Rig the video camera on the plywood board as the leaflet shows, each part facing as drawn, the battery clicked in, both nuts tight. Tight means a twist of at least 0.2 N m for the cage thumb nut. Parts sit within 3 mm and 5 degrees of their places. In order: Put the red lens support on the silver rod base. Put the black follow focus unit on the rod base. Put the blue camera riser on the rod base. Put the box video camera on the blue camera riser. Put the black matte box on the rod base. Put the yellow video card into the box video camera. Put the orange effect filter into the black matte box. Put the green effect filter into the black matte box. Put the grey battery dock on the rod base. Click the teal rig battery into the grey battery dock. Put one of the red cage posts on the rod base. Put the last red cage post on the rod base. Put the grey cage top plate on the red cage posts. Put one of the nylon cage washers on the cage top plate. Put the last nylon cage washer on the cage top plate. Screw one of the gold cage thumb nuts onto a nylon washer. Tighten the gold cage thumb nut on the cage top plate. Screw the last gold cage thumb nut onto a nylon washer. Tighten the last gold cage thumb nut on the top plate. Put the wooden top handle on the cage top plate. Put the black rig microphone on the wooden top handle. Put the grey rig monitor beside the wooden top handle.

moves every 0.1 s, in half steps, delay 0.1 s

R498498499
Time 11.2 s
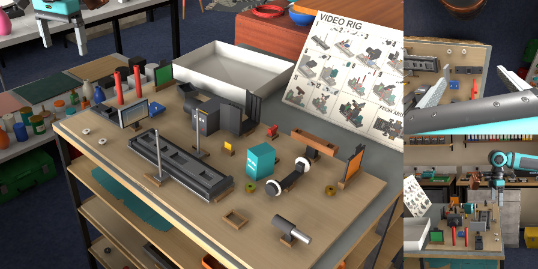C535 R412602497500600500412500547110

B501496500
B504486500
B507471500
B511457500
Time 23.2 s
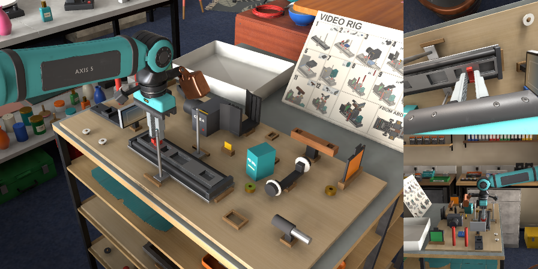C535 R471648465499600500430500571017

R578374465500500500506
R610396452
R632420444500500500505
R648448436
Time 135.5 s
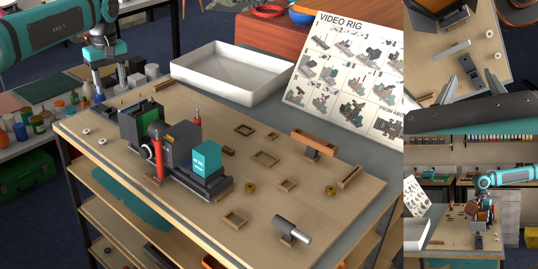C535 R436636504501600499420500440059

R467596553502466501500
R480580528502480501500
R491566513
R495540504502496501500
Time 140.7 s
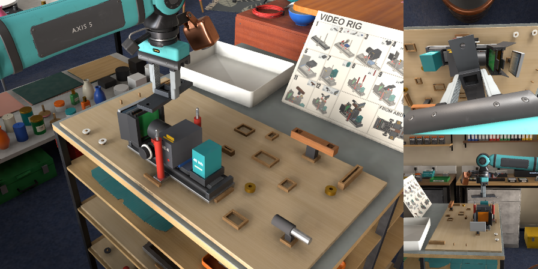C535 R481615456499600500420499559043

R531548464499526497500
R515544481
R504528493
R499514497
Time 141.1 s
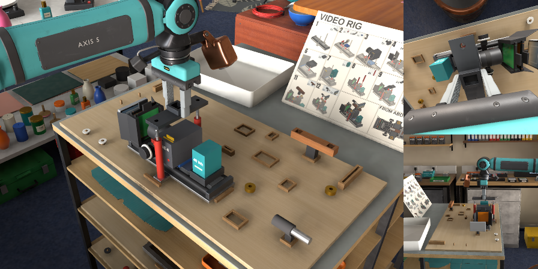C535 R486622450500600500430500571043

hold
hold
hold
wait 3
R496496500
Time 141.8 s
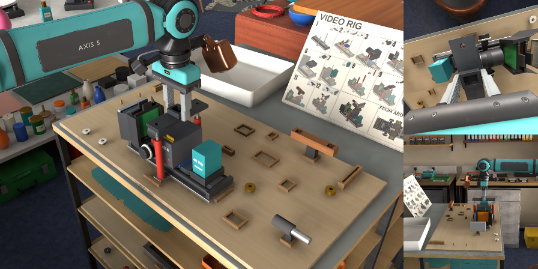C535 R486624450500600500430500571043

hold
hold
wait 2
R498500499
R497504496
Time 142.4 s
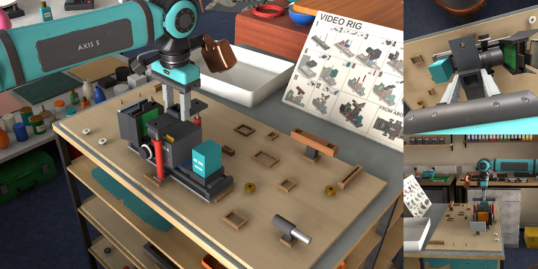C535 R486624450500600500430500571043

R497508496
R497510496
R498512499
R498514499
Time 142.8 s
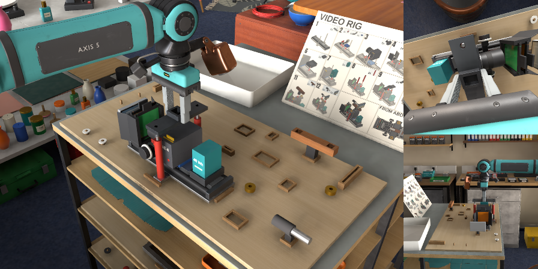C535 R486626450500600500430500571043

R498516499
R498518499
R498514499
R498510499
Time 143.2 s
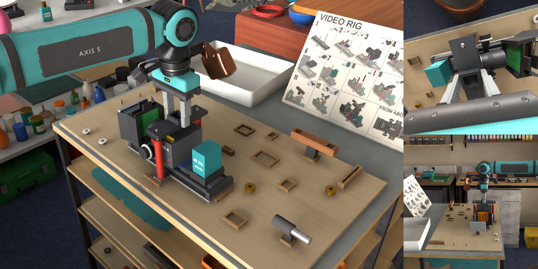C535 R486628450500600500430500571043

R497504501
R499500502
R497500501
R496498500
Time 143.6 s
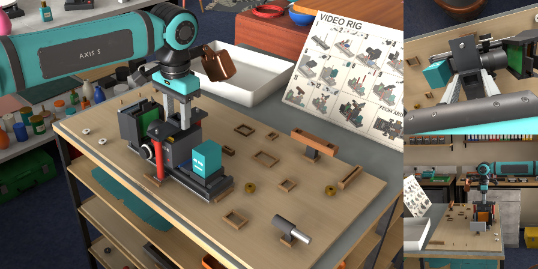C535 R486630450500600500430500571043

R495496497
R497496494
R498496495
R502496496
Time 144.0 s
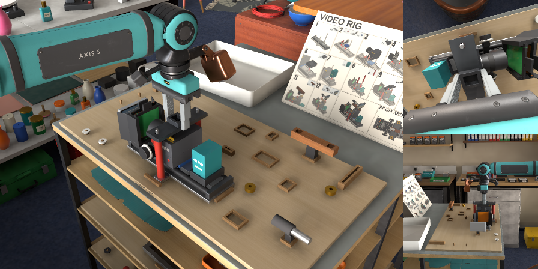C535 R486630450500600500430500571043

R503498499
R501498503
R499498502500500500500
R496500498
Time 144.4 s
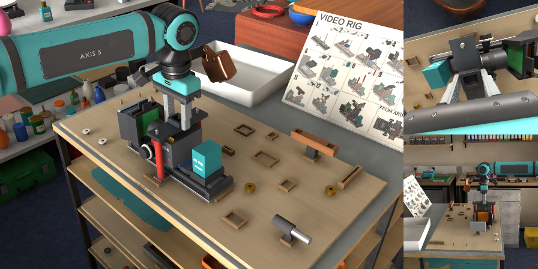C535 R486630450500600500429500571043

R496502498
R496506498
R496508498
R498508499
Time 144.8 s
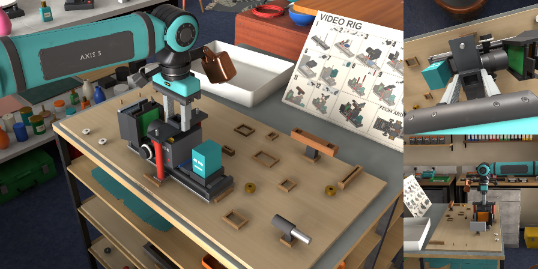C535 R486631450500600500429500571043

R498506499
hold
hold
R498500499500500500510
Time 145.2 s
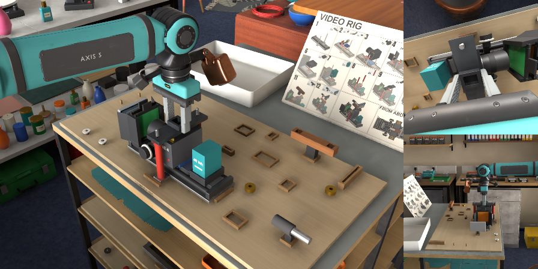C535 R486632450500600500429500571043

R498500499500500500506
hold
hold
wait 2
R498474499
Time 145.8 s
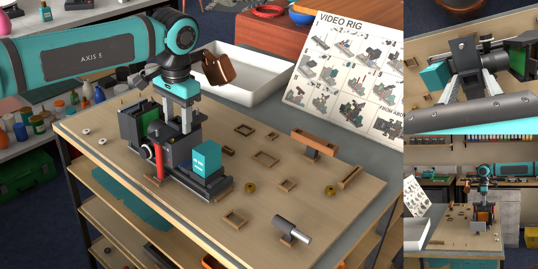C535 R486632450500600500429500571049

R494448499500498500500
R472422510500486500500
R444414524500470500500
R404430544500450500500
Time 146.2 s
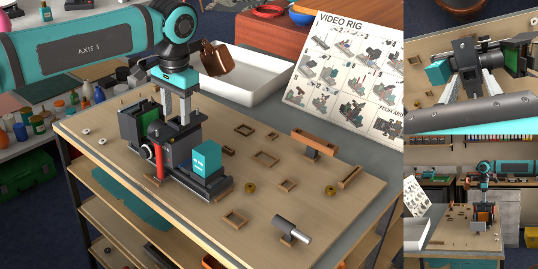C535 R484625451500600500427500568049

R373454559500432500496
R352480568500422500500
R344500571500416500496
R343520573502416501500
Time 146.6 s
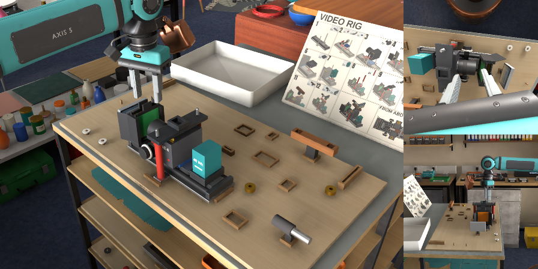C535 R465617460500600500408501538041

R347538570502418501496
R356562566501422503500
R371586558501430503500
R402612543501448503500
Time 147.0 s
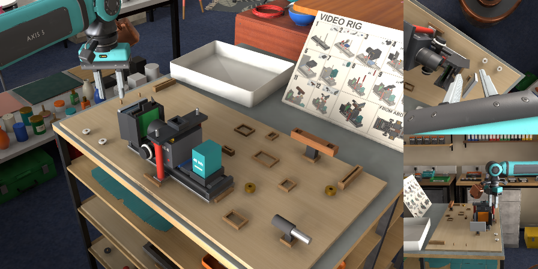C535 R442624471501600499400501494037

R435630529502466501500
R466632513
R486620506
R496596500
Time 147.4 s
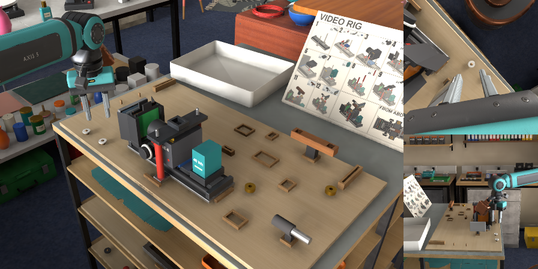C535 R432644477501600499403501475037

R498572499
R499544497502500501500
hold
hold
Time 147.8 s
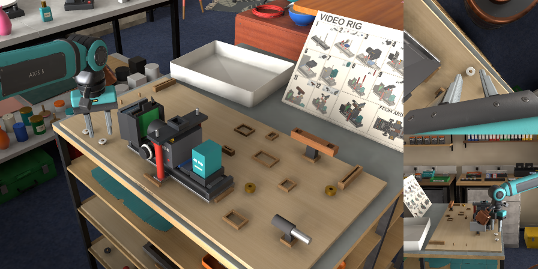C535 R431655477500600500403500475037

hold
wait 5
R500510500
R500522500
R500530500499500502500
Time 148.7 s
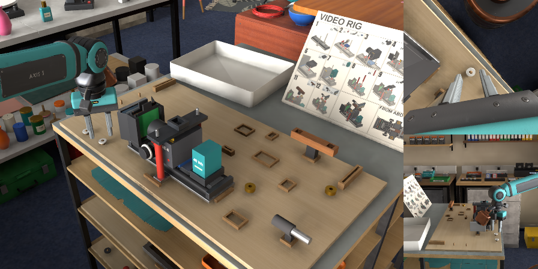C535 R431656477500600500403500475037

R499528497
hold
hold
hold
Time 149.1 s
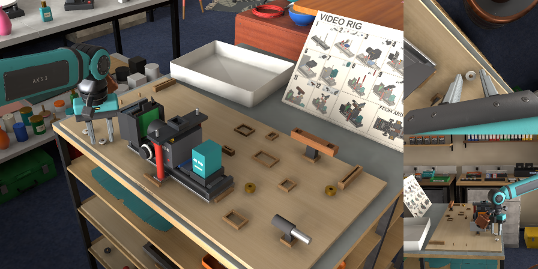C535 R431661477499600500403499475037

R500498500500500500463
hold
hold
hold
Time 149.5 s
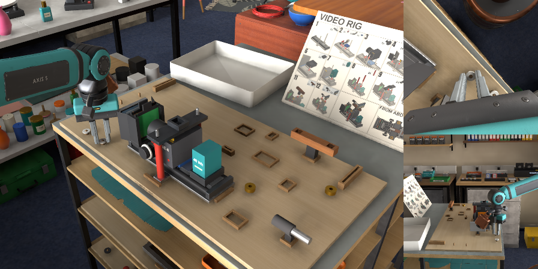C535 R431661477499600500403499475020

R499498497
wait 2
R499478497
R498452499
R498414499
R501384498
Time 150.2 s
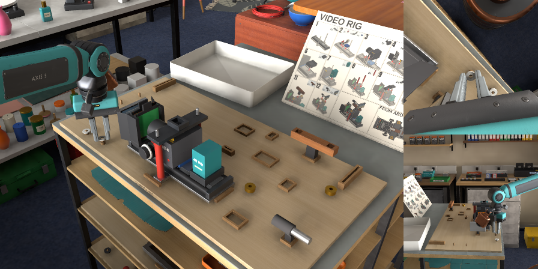C535 R431657477499600500403499475020

R519364494
R541354488
R574362481
R602378475
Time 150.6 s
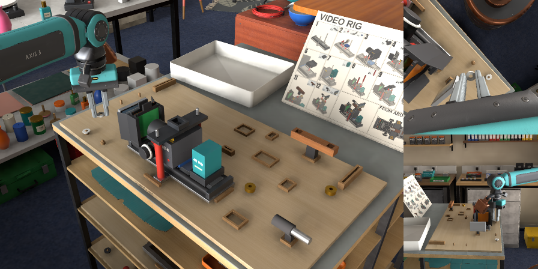C535 R435636476499600500403499475020

R625398470
R641416466
R650432465
R657444461
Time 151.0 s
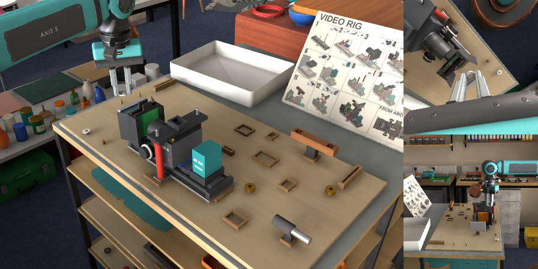C535 R454620472499600500403499475020

R659458462
R657470461
R646484465
R631498468
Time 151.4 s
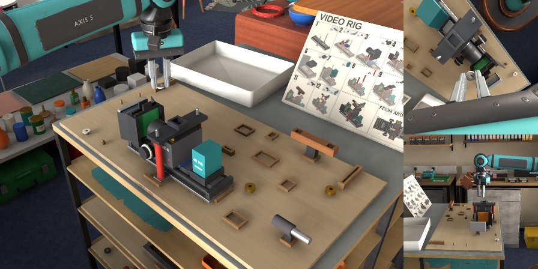C535 R478613466499600500403499475020

R605514473
R582528478
R550536486
R526536494
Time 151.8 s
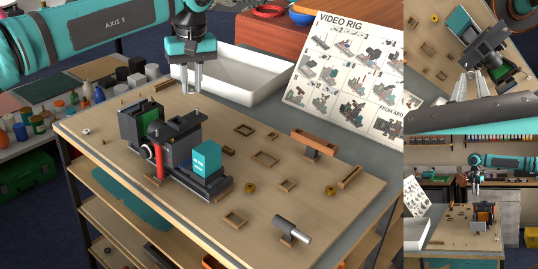C535 R495615462499600500403499475020

R508524498
hold
hold
hold
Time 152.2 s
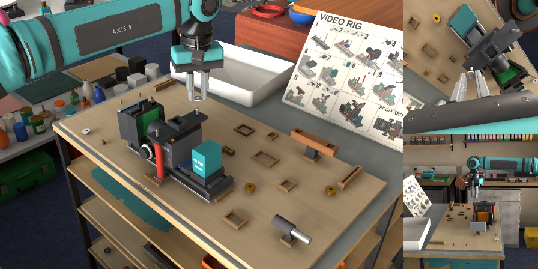C535 R498620461499600500403499475020

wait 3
R496498500
hold
hold
R496510498
R496524498
R496532498
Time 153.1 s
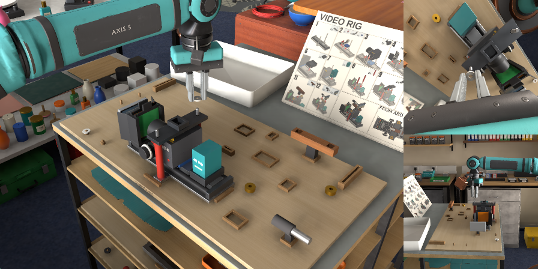C535 R497620461499600500403499475020

R496530498
R496522498
R498516499
R498518499
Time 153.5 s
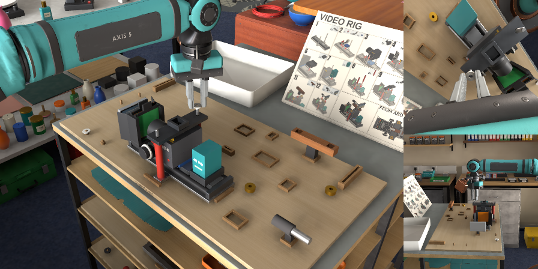C535 R497625461499600500403499475020

R498522499
R496524498
R496522498
hold
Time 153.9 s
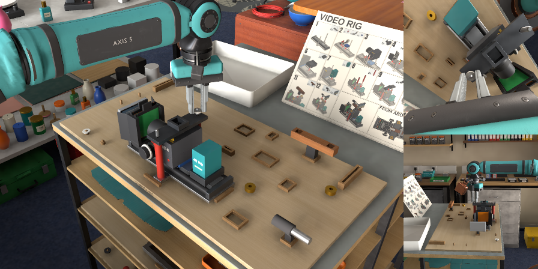C535 R497628461499600500403499475020

R498508499
hold
hold
R498500499500500500510
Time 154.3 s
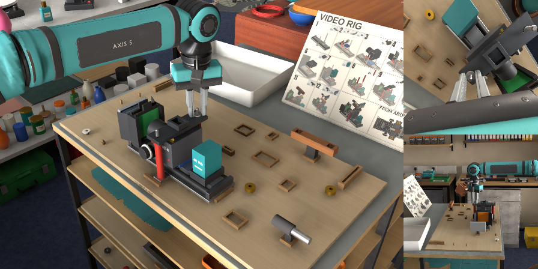C535 R497630461499600500403499475020

R498500499500500500507
hold
hold
hold
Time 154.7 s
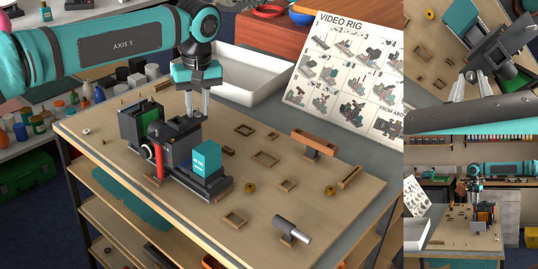C535 R497631461499600500403499475027

hold
R498474499
R493450501
R462428511
R424424523
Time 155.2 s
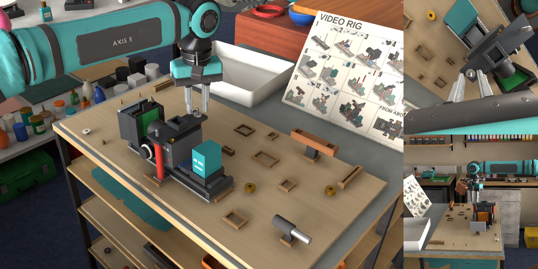C535 R497627461499600500403499475027

R383440537
R357460546500500500504
R343484552
R336502553500500500504
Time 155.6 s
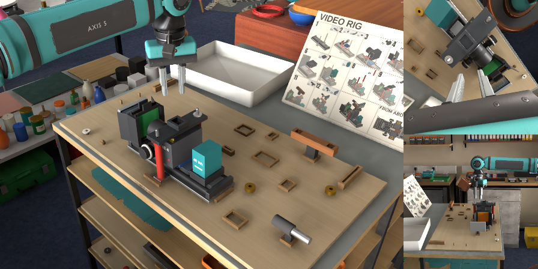C535 R480618467500600500403500475031

R335518554
R336528553502500501503
R340540553502500501500
R344552550
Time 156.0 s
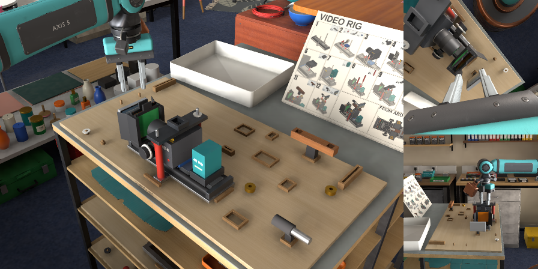C535 R451621477500600499403500475037

R349566549
R356580545
R372598540
R391610534
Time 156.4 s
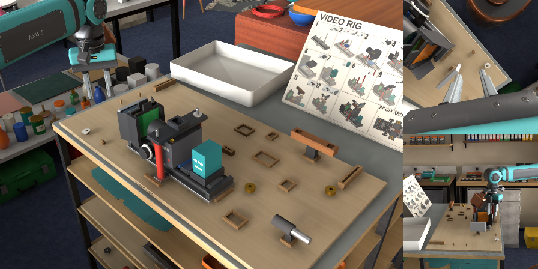C535 R431631484501600499403501475037

R421612525
R446606516
R470588509
R485570503
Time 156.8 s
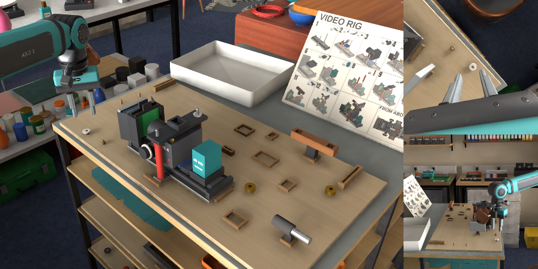C535 R418650489500600499403500475037

R496542500
hold
R501506498
hold
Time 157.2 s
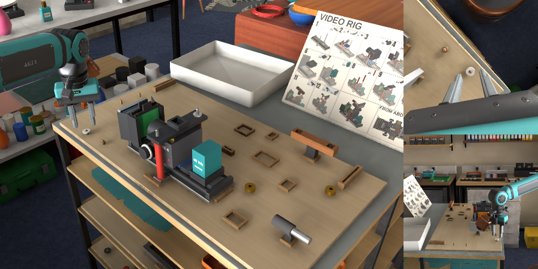C535 R417655489500600500403500475037

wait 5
R502498496
hold
hold
hold
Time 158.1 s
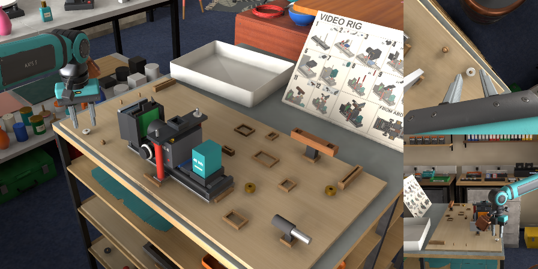C535 R417656489500600500403500475037

hold
R498512499
R498524499
R498530499
R500526500
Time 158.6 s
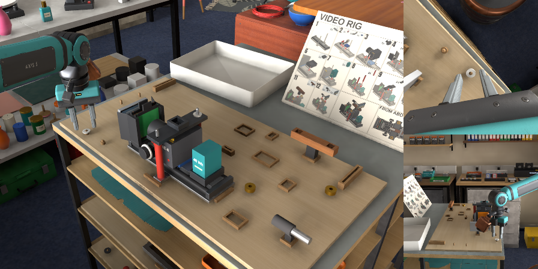C535 R417658489500600500403500475037

R500516500
hold
R499502497
R499498497500500500463
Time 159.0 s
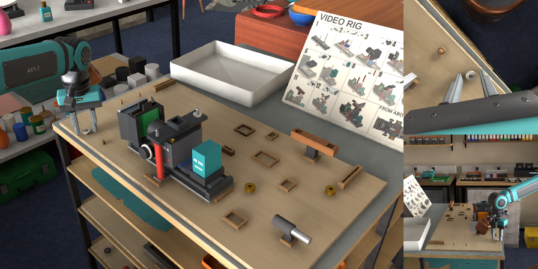C535 R417661489500600500403500475037

R499498497
hold
hold
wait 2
R499478497
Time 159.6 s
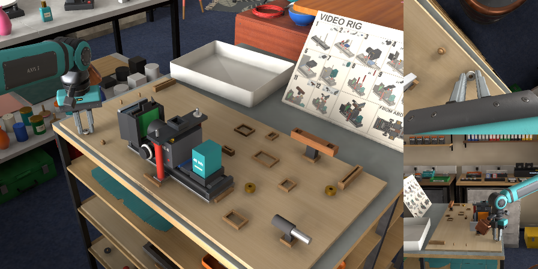C535 R417661489500600500403500475020

R502454496
R516422483
R533400468
R558388447
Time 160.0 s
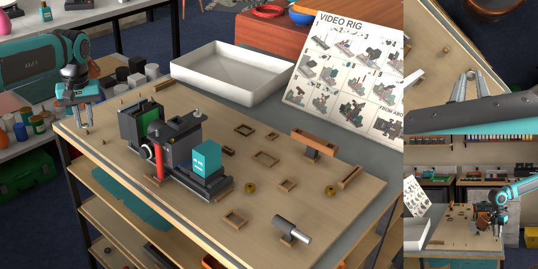C535 R419652488500600500403500475020

R578386431
R592392418
R600400411
R606408405
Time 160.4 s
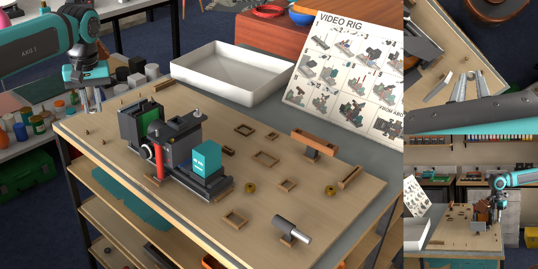C535 R430636478499600500403499475020

R609416402
R613422399
R616430399
R616436399
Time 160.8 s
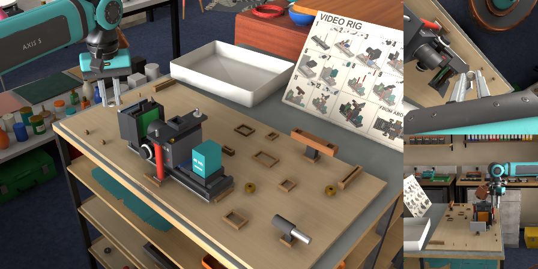C535 R447623463499600501403499475020

R613446399
R606460405
R596474413
R579496429
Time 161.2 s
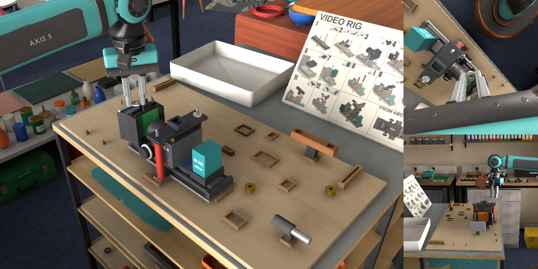C535 R465615447499600501403499475020

R562516444
R537532465
R518536483
R506526494
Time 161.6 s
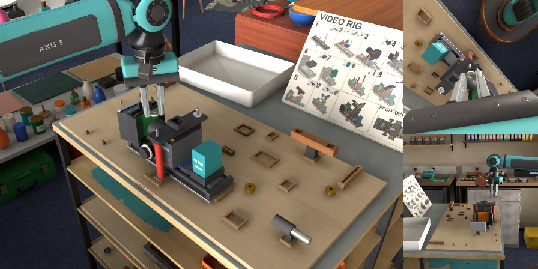C535 R474617439499600500403499475020

hold
hold
hold
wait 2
R499512497
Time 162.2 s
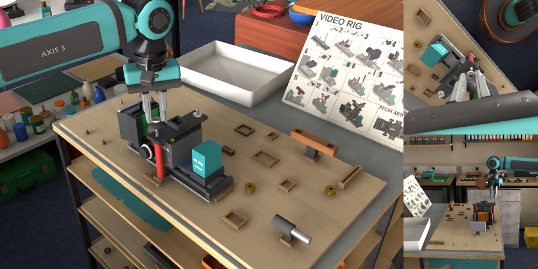C535 R475620439500600500403500475020

R499526497
R499534497
R498530499
R498522499
